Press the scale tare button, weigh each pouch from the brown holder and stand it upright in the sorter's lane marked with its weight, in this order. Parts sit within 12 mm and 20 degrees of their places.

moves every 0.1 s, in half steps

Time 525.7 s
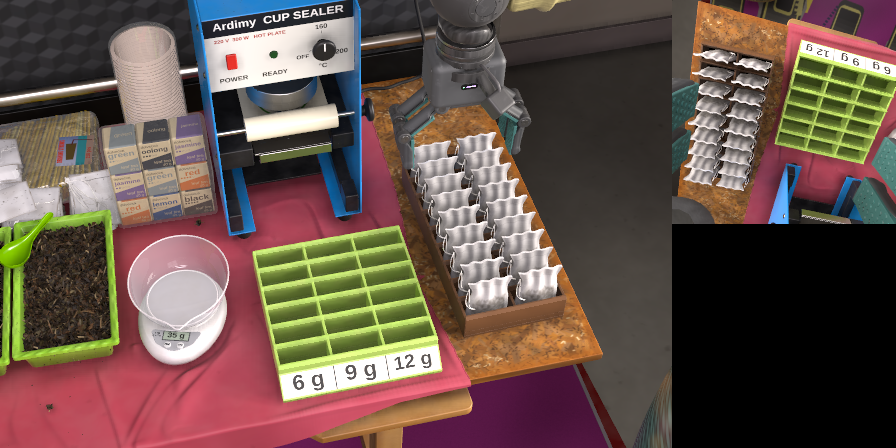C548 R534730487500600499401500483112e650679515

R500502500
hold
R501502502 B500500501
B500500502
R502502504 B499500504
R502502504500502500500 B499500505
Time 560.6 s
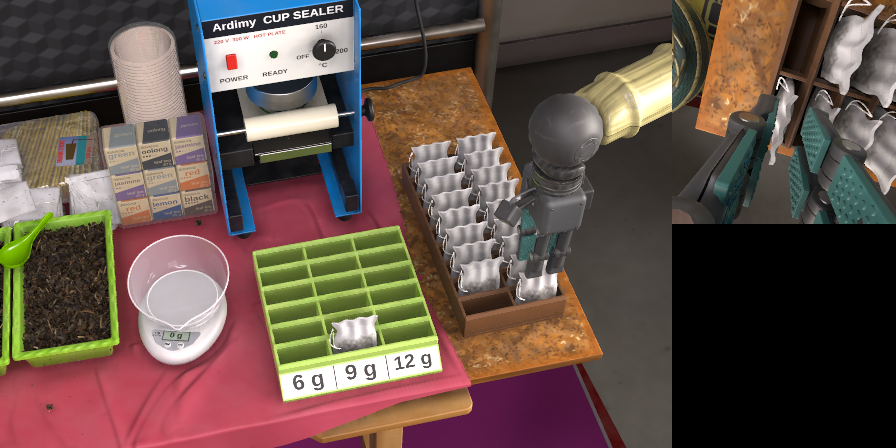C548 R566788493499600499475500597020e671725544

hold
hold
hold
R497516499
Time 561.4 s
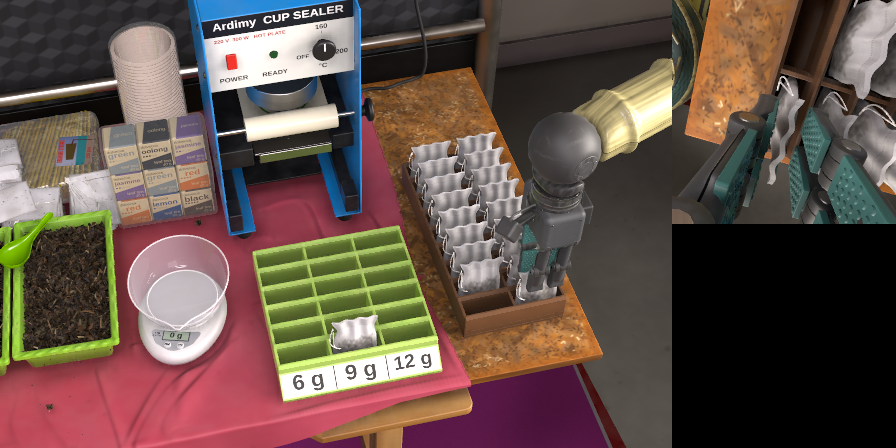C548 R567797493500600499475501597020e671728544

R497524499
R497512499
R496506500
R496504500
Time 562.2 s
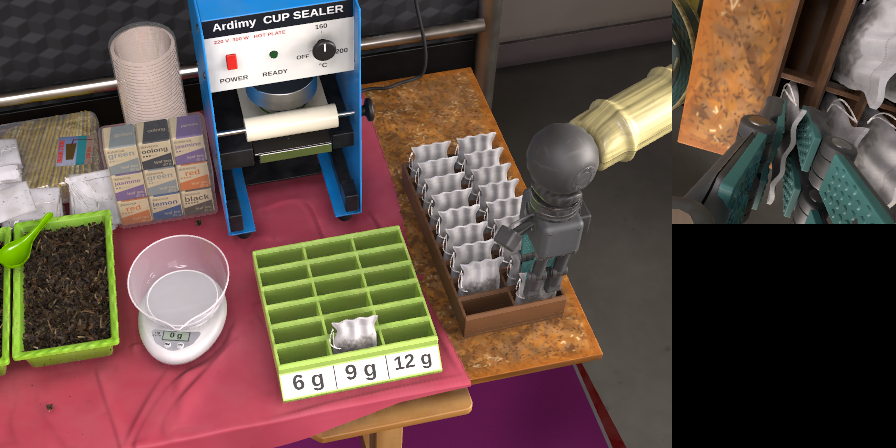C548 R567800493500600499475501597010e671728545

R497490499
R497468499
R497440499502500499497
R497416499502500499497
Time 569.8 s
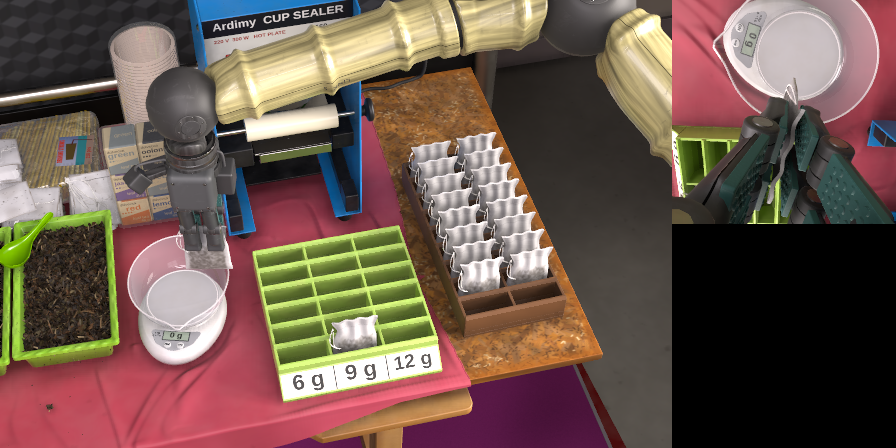C548 R457775493499600501502499600008e572702517

R606502475499488498500
R606504475499488498500
R601506474499488498500
R597508471498490496500
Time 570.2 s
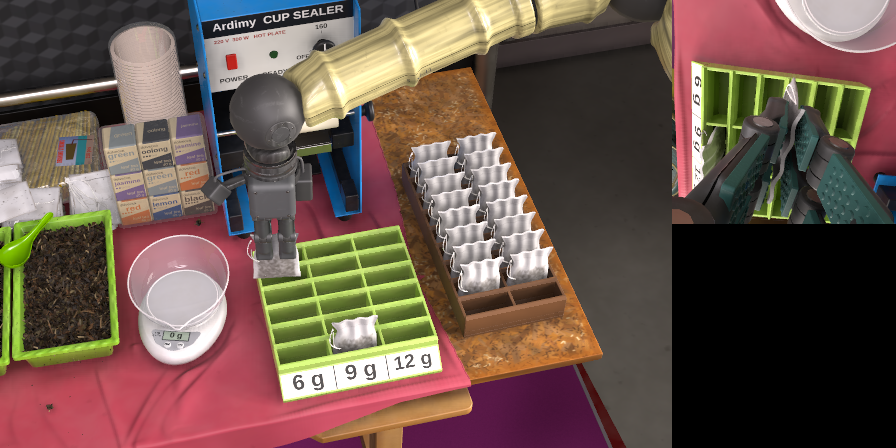C548 R481774488498600500494500600008e590698526

R593510466500490496500e595498542
R599506470500488496500
R602504475499488498500
R599504474499488498500
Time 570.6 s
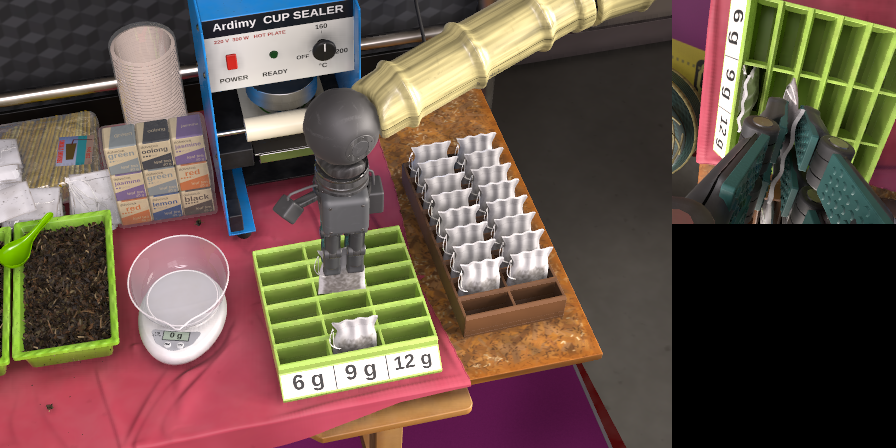C548 R502774482499600500485500599008e606697532

R587506476498490496500
R572506479498492496500
R552506487499494498500
R531504491
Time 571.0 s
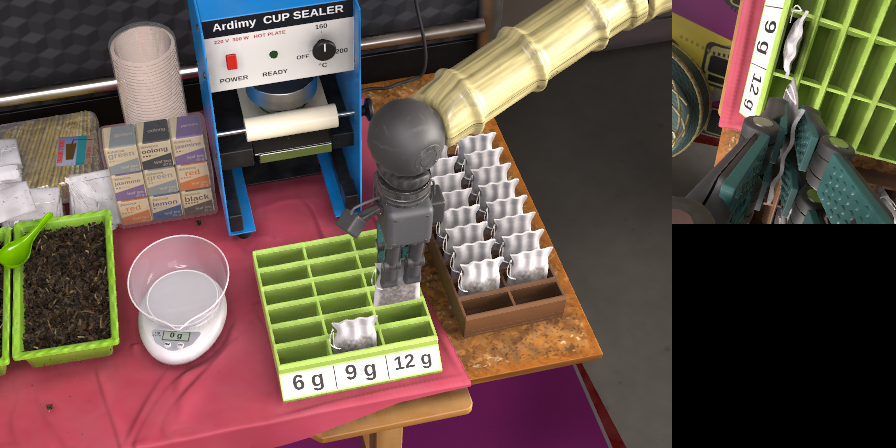C548 R519775477499600500479500598008e618698536

R512504494
hold
R498502501
hold
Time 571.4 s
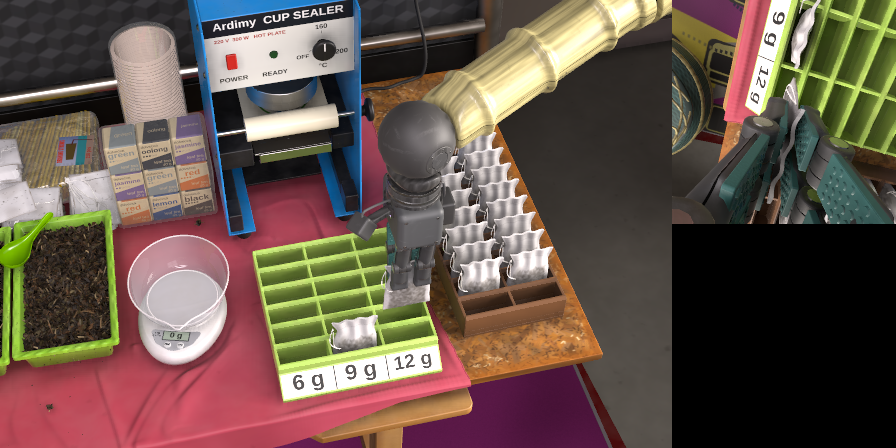C548 R521775477500600500479500598008e619698536

hold
hold
hold
R498500501
hold
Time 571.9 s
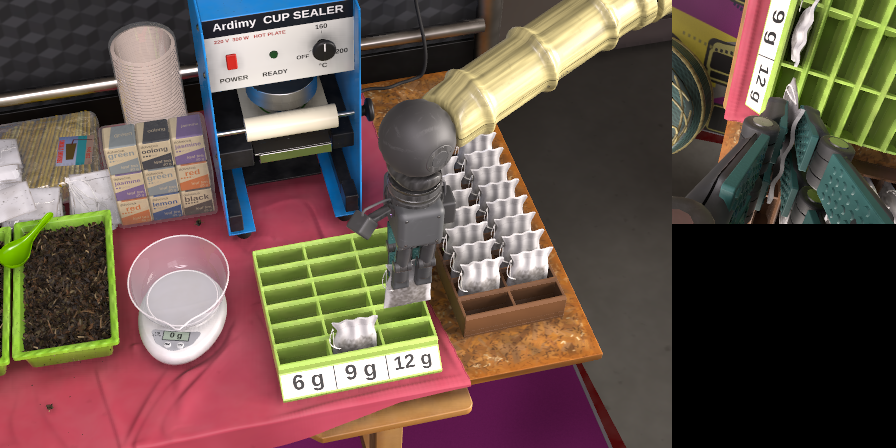C548 R521774477500600500479500598008e619698536

hold
hold
R500520500e531518513
R504538503e530526516
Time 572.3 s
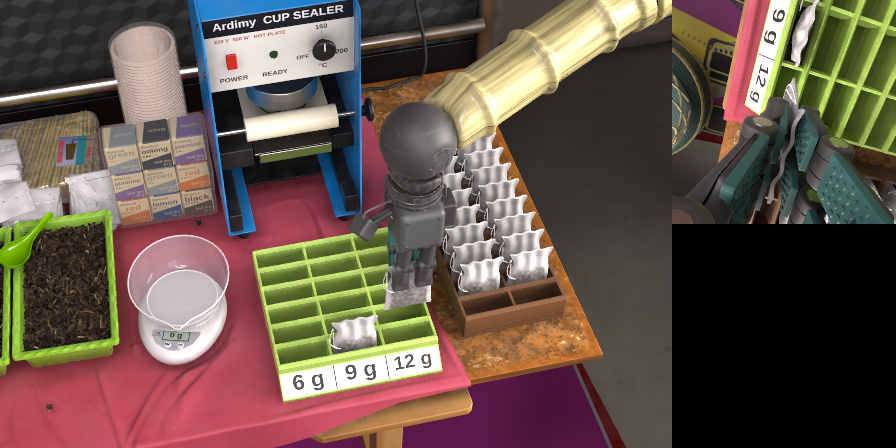C548 R521777477500600500479500598008e619699537

R502558504e524530517
R498566501e519528515
R497564499e518526513
R497558499e520526512
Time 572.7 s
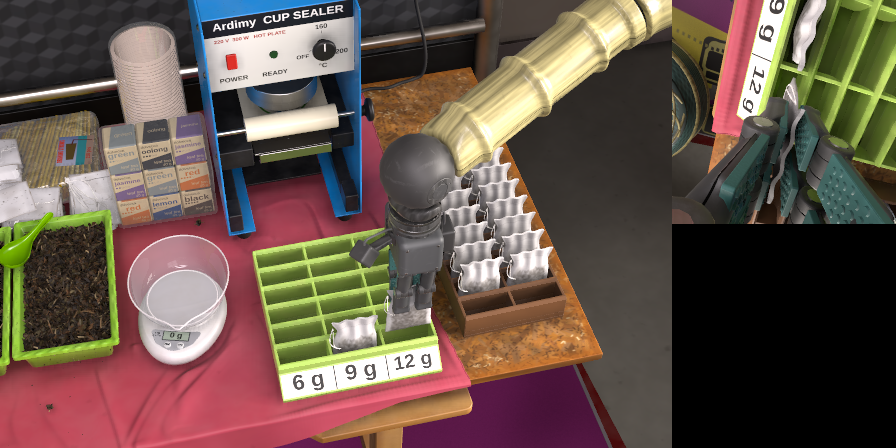C548 R522789477500600500479500598008e617704538

R497552499e520524512
R498548501e522522512
R498538501e523516511
R497528499e525514510
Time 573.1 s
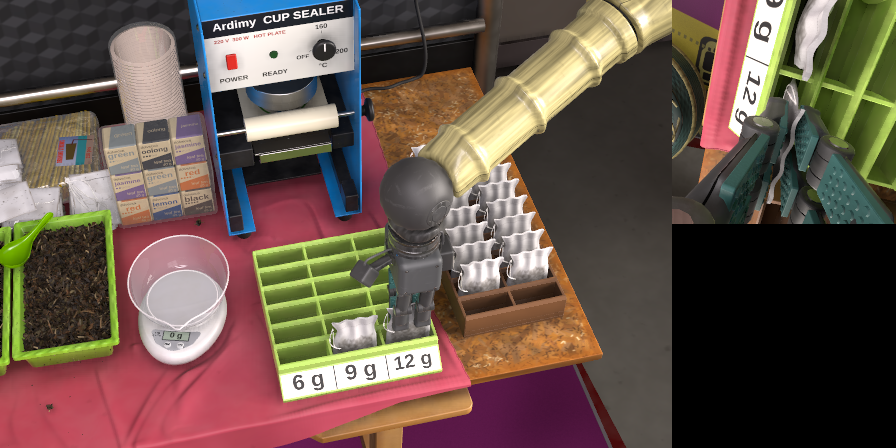C548 R522798477500600500479500598008e615707539

R497516499
hold
hold
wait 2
R497502499502500499512
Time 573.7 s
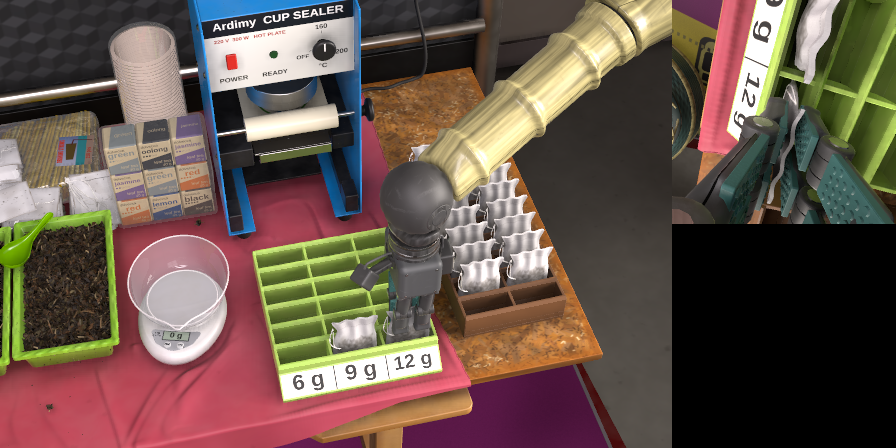C548 R522799477500600499479500598008e615708539

hold
hold
hold
R498490501
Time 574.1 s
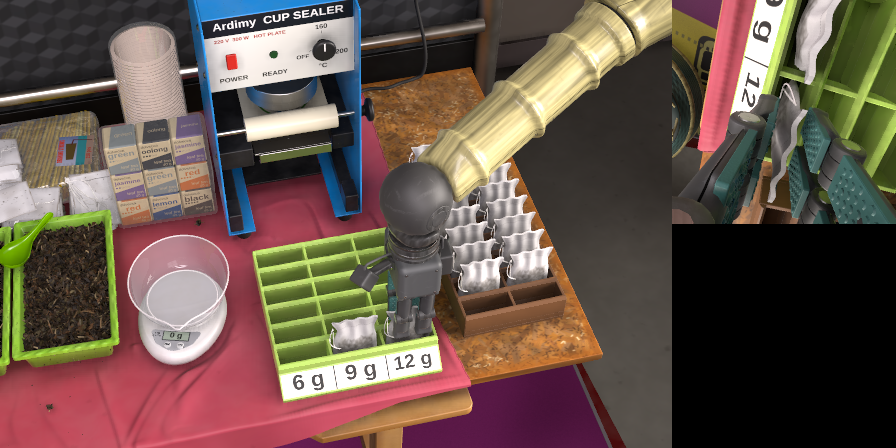C548 R522799477500600500479500598020e614708539

R497470499
R501452502
R507446505
R523454520499498498500
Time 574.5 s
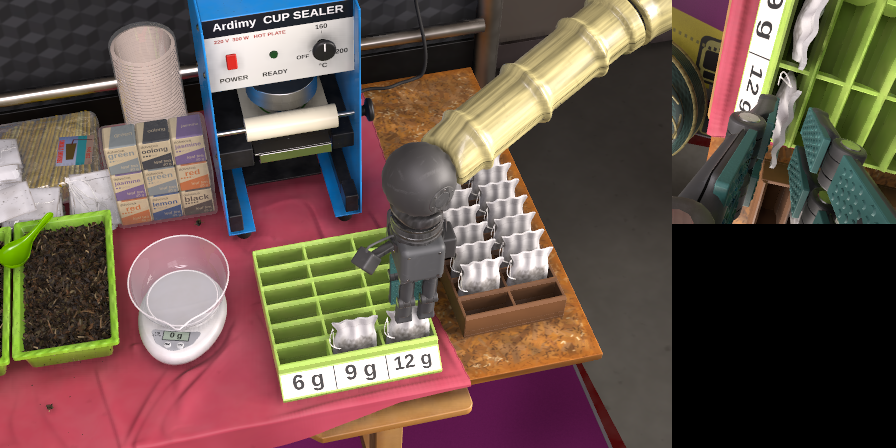C548 R523790478500600500479500598020e618704538

R546472537
R566488554500498500500e629536529
R579498563500498500500
R578506561
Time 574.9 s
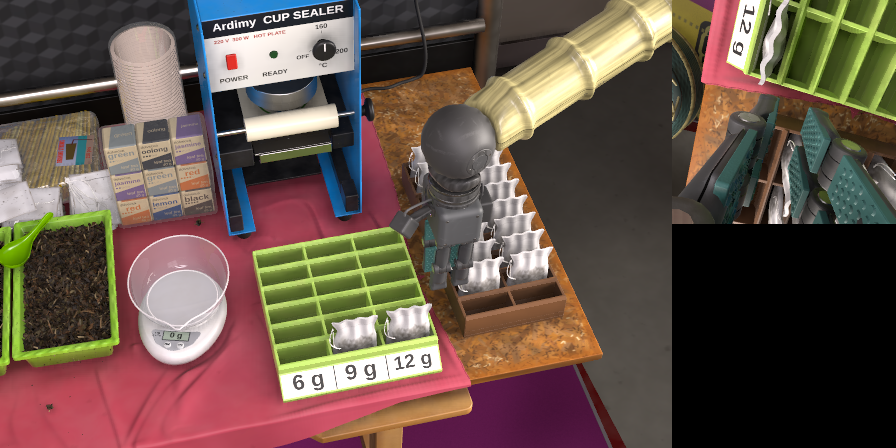C548 R536785488499600500477500597020e637709543

R566512552501498497500
R545518536
R522526520
R506522508
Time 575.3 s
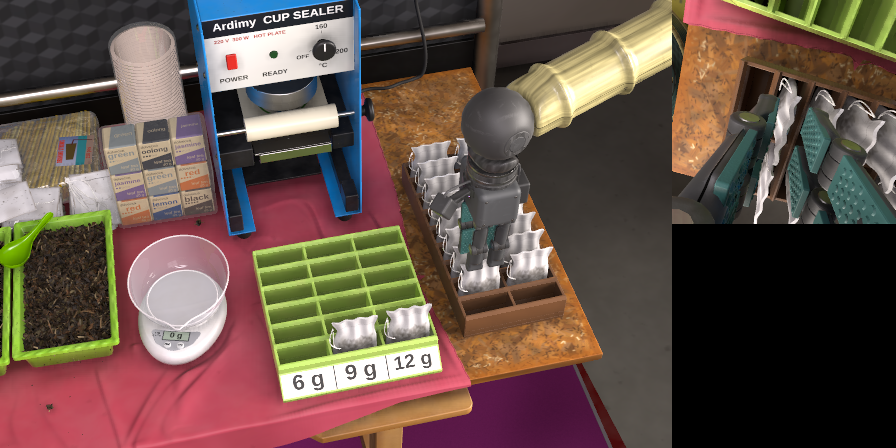C548 R547788497500600500476500597020e652715544

R501512502500498500500
hold
hold
hold
